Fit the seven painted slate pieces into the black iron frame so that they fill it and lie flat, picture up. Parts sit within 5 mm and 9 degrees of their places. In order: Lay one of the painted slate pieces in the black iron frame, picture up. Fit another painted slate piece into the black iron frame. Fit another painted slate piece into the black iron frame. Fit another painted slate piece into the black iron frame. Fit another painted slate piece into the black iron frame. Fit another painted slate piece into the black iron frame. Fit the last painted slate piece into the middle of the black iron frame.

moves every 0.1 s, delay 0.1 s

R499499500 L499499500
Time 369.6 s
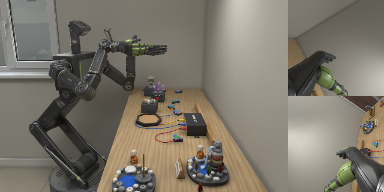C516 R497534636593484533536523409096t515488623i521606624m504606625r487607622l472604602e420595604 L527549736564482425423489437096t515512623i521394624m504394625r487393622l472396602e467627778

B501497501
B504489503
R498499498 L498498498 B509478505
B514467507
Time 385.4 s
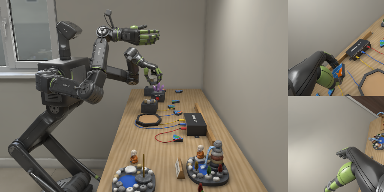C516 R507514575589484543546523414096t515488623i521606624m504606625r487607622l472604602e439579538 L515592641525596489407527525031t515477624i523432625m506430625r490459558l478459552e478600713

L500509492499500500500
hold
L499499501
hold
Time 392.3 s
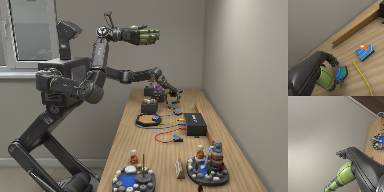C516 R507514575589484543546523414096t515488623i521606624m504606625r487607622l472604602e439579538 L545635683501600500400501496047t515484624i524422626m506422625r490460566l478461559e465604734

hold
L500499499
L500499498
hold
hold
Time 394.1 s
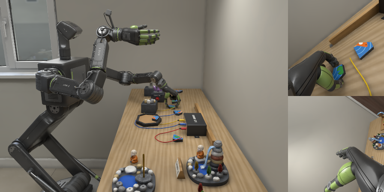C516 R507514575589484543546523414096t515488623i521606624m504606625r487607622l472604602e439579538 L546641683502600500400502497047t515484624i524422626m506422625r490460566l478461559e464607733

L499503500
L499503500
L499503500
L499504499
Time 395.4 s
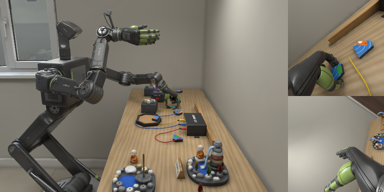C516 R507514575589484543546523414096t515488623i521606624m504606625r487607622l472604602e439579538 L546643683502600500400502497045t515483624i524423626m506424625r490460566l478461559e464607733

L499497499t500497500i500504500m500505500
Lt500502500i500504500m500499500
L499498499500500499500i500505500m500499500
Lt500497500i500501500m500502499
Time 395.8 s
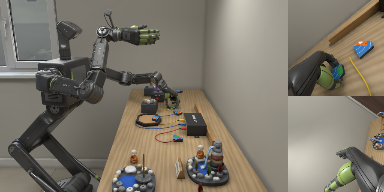C516 R507514575589484543546523414096t515488623i521606624m504606625r487607622l472604602e439579538 L546642683502600500400502497038t515481624i524430625m506428626r490460566l478461559e464607733

Lt501491499i499502499m500505499r500499498l501500498
Lr500500497
Lt500493499i499503499m500504499r500500497l501500497
Lr500500497
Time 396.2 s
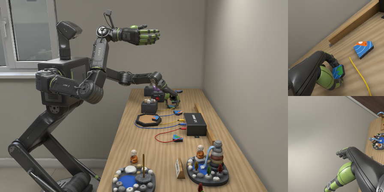C516 R507514575589484543546523414096t515488623i521606624m504606625r487607622l472604602e439579538 L546642683502600500400502497035t515480624i523431625m506428625r490460564l479461558e464607733

L498498500r500500497l500500498
Lm500504499r500500497l500500498
hold
Lr500499498l500499498
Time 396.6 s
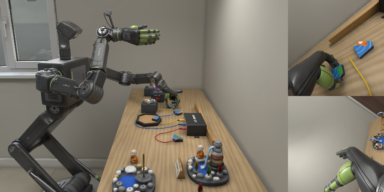C516 R507514575589484543546523414096t515488623i521606624m504606625r487607622l472604602e439579538 L546642683502600500400502497035t515480624i523431625m506428625r490460560l479460555e464607734

hold
L499491498
L500479497500501499500r500499499l500499499
L503470490500508495500
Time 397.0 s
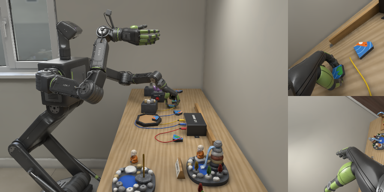C516 R507514575589484543546523414096t515488623i521606624m504606625r487607622l472604602e439579538 L546640683502600500400502497035t515480624i523431625m506428625r490459559l478459553e464607733

L506468481501518490500
L508473472501526486500i500503500r499499499
L509481467502531485500
L507489466504534485500
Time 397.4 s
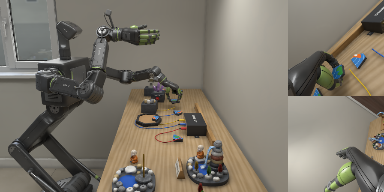C516 R507514575589484543546523414096t515488623i521606624m504606625r487607622l472604602e439579538 L549628674518598499405518526035t515480624i523431625m506428625r490458557l478459552e465604734

L505493467505535487500
L503494468507536489500
L502495469508536491500
L499496470509536493500
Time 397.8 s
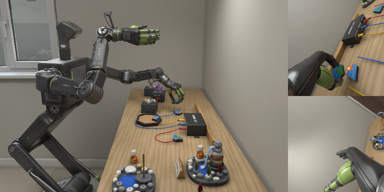C516 R507514575589484543546523414096t515488623i521606624m504606625r487607622l472604602e439579538 L552626660533594494435527571035t515480624i523431625m506429625r490458557l478459552e467604731

L496496472511537494500
L493497475512537495500
L490497477512537496500
L486497479512537496500
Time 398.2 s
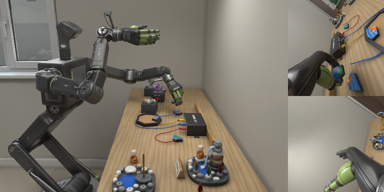C516 R507514575589484543546523414096t515488623i521606624m504606625r487607622l472604602e439579538 L551625648536593490484516597035t515480624i523431625m506429625r490458557l478459552e474601722

L483497480512537496500
L480498483512537496500
L478498486513536497500
L475499488513536497500
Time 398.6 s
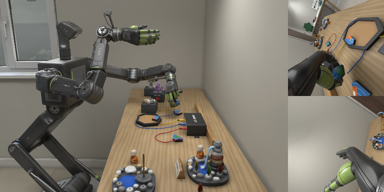C516 R507514575589484543546523414096t515488623i521606624m504606625r487607622l472604602e439579538 L544625640535593487538498592035t515480624i523431625m506429625r490458557l478459552e480597710

L472498489512536496500e508487479
L468498492512536496500e506488484
L466498495512536497500
L464499497512536498500
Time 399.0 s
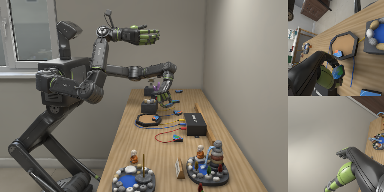C516 R507514575589484543546523414096t515488623i521606624m504606625r487607622l472604602e439579538 L531625636533593486579480558035t515480624i523431625m506429625r490458557l478459552e483592702

L461500498512535500500
L464502499512531508500e505486482
L473506499513525518500t499493499i500503499e506479468
L484511500512516521500e505483460
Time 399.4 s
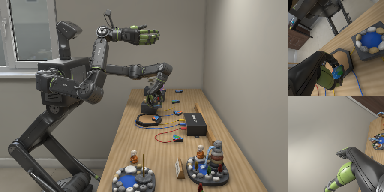C516 R507514575589484543546523414096t515488623i521606624m504606625r487607622l472604602e439579538 L516626636521597489598480509035t515480624i523431625m506429625r490458557l478459552e485588696

L494519499509507518500e500493462
L499518500505501511500e500498472
L500509501
hold
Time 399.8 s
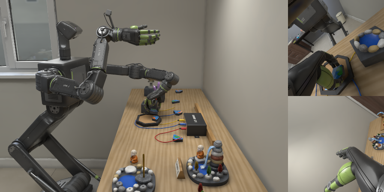C516 R507514574589484543546523414096t515488623i521606624m504606625r487607622l472604602e439579538 L513633636497600499600503498035t514480624i524431625m506428625r490458557l478459552e485584682

hold
hold
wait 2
L499499501
hold
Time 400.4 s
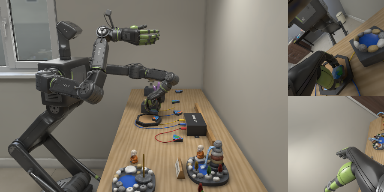C516 R507514575589484543546523414096t515488623i521606624m504606625r487607622l472604602e439579538 L513633636498600499600502498035t514480624i524431625m506428625r490458557l478459552e485584682

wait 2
L498500501500499500500
L497502501499498500500t501493499i500502500
L497503501498498499500e501500506
L498503501e502496502
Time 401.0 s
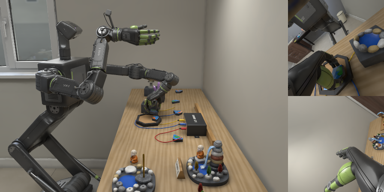C516 R507514574589484543546523414096t515488623i521606624m504606625r487607622l472604602e439579538 L512634636498600498600502500035t514480624i524431625m506428625r490458557l478459552e485585683

L499503501500499500500e500497499
L499504500
L498504500
L498504500
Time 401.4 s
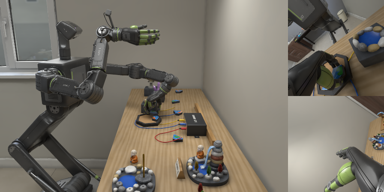C516 R507514575589484543546523414096t515488623i521606624m504606625r487607622l472604602e439579538 L512636636498600498600502501035t515480624i524431625m506428625r490458557l478459552e486584684

L499503501
L499503501
L499503501
hold
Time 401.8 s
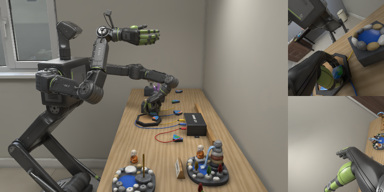C516 R507514575589484543546523414096t515488623i521606624m504606625r487607622l472604602e439579538 L512638636498600498600502501035t515480624i524431625m506428625r490458557l478459552e485585684

L500499501
hold
hold
hold
Lt501497500i500501500m500502500
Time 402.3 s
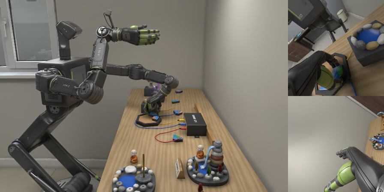C516 R507514575589484543546523414096t515488623i521606624m504606625r487607622l472604602e439579538 L512639636498600498600502501035t514480624i524431625m506428625r490458557l478459552e485585684

Lt500501500i500501500m500501500
Lt500502500i500498500m500498500
Lt500504500i500496500m500496500
hold
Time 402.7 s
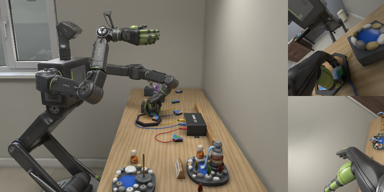C516 R507514575589484543546523414096t515488623i521606624m504606625r487607622l472604602e439579538 L512639636498600498600502501038t514482624i524430626m507427625r490458557l478459552e485585684

Lt500501500i500495500r500500502l500500502
Ll501502503
Lr500502506l500501502
Lr500501505l501502503
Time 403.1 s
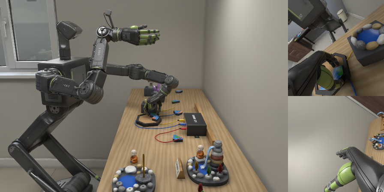C516 R507514575589484543546523414096t515488623i521606624m504606625r487607622l472604602e439579538 L513639636498600498600502501044t515483624i524424626m507424626r490458559l478460555e485585684

Lr500501505l501502503
L498491501r500500502l501501503
L499478501500500499500r500500502
L499463503499500496500t500505500i500494500m500494500l500500501e502477511
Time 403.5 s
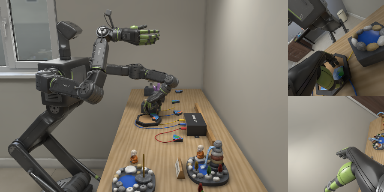C516 R507514575589484543546523414096t515488623i521606624m504606625r487607622l472604602e439579538 L512636637498600498600502501044t515483624i524424626m507424626r490460565l479461558e485585684

Re500500500 L498451507497501491500l500500501e501465525
L497445518496502486500e498465539
L497447530496504483500e494469546
L498456536497504484500e489471546
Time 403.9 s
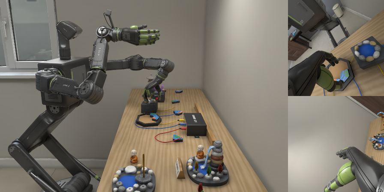C516 R507514574589484543546523414096t515488623i521606624m504606625r487607622l472604602e439579537 L513616642514599493599486499054t514488624i524418626m507418626r490460566l479461559e486572695

L499468533498504487500e487474538
L499481523500503491500e491484523
L500491510e496494509
hold
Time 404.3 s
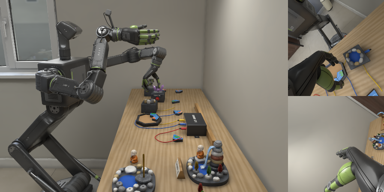C516 R507513575589484543546522414096t515488623i521606624m504606625r487607622l472604602e439579538 L513604654531594490595468495055t514488624i524418626m507418626r490460566l479461559e481562712

L499500499
hold
B501498500
B504493500
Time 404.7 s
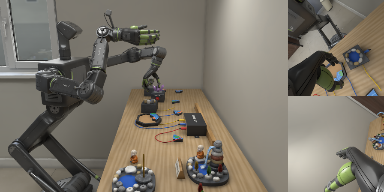C516 R507514575589484543546523414096t515488623i521606624m504606625r487607622l472604602e439579538 L513604654531595490595469495055t514488624i524418626m507418626r490460566l479461559e481562712

B508486500
B513479500
B517471501
B521464501
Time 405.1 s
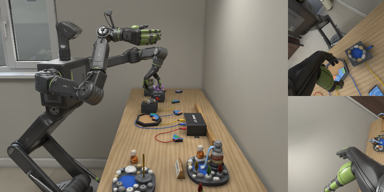C516 R509513568589484543546522414096t515488623i521606624m504606625r487607622l472604602e441579531 L515604646531595490595469495055t514488624i524418626m507418626r490460566l479461559e482562706

B524458501
B527453500
B529449501
B532445501
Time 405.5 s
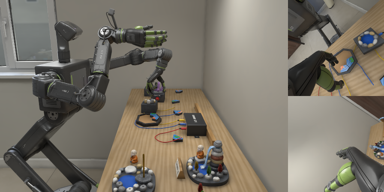C516 R514514546589484543546523414096t515488623i521606624m504606625r487607622l472604602e445579512 L520604625531595490595469495055t514488624i524418626m507418626r490460566l479461559e487562687

B534443501
B535440501
B535439501
B536438501
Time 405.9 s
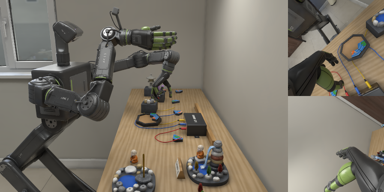C516 R521514519589484543546523414096t515488623i521606624m504606625r487607622l472604602e452579484 L527604598531595490595469495055t514488624i524418626m507418626r490460566l479461559e493562659

B535439500
B534441501
B533444501
B531447501
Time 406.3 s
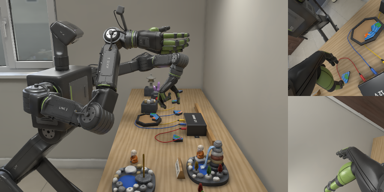C516 R528514489588484544546523414096t515488623i521606624m504606625r487607622l472604602e460579455 L533604568531595491595469496055t514488624i524418626m507418626r490460566l479461559e500562630

B529451501
B525456501
B522462500
B518468500
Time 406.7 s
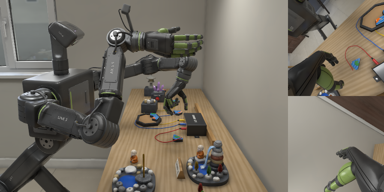C516 R534514466588484544547523415096t515488623i521606624m504606625r487607622l472604602e466579431 L539604545531595491595469496055t514488624i524418626m507418626r490460566l479461559e505562606

B515475500
B511482501
B506490500
hold
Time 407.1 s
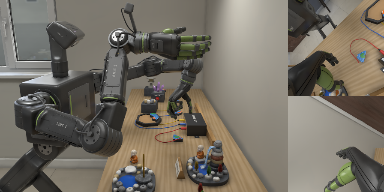C516 R537514455588484544547523415096t515488623i521606624m504606625r487607622l472604602e469579418 L542604534531595491595469496055t514488624i524418626m507418626r490460566l479461559e509562594

hold
hold
hold
hold
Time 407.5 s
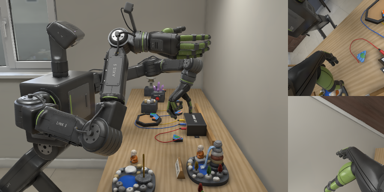C516 R536513456588484544547522414096t515488623i521606624m504606625r487607622l472604602e469579417 L542604535531595491595468496055t514488624i524418626m507418626r490460566l479461559e509562593

hold
hold
hold
L498506514502503503500
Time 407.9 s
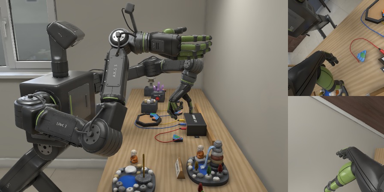C516 R537514455588484544547523414096t515488623i521606624m504606625r487607622l472604602e469579417 L542604534531595491595469496055t514488624i524418626m507418626r490460566l479461559e509562592

L497514529505506506500e497500509
L497524541506508510500e495497512
L497531544506509513500e496498509
R499499500 L498542537506508517500e503509497
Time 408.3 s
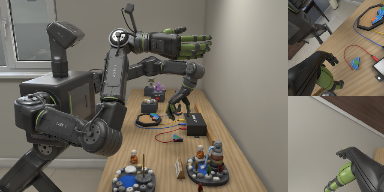C516 R537514455588484544547523414096t515488623i521606624m504606625r487607622l472604602e469579417 L541612547519598495597480485055t514488624i524418626m507418626r490460566l479461559e507562596

L499547524505506518500e509521486
L500545511503503513500e509523484
L499537504
L498520501
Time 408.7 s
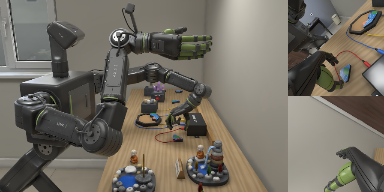C516 R537514455588484544547523414096t515488623i521606624m504606625r487607622l472604602e469579417 L540632557498600500597502477055t514488624i524418626m507418626r490460566l479461559e510568593

hold
L499498499500500500500
hold
hold
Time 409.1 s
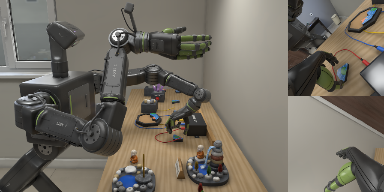C516 R536514455588484544547522414096t515488623i521606624m504606625r487607622l472604602e469579417 L540635557498600500597502477055t514488624i524418626m507418626r490460566l479461559e510571593

hold
hold
hold
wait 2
L499506500
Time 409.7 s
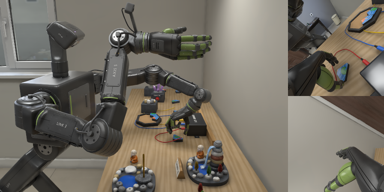C516 R537514455588484544547523414096t515488623i521606624m504606625r487607622l472604602e469579417 L540635557498600500597502477055t514488624i524418626m507418626r490460566l479461559e510571592

L500513500
L500515500
L499513500501500499500t501494500i500505500m500505500
L499508500
